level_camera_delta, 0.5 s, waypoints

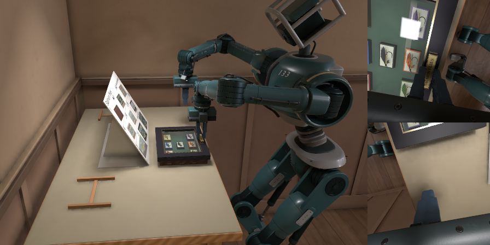R 15 515 1440, 0 100 0, -99 0 -11, 0. L 82 586 1219, 0 100 -1, 99 0 11, 14. Base. Camera 648, 1 40 92, 100 -2 0

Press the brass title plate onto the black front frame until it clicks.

R500500500500500500501 L500504500500500500486 B500500500
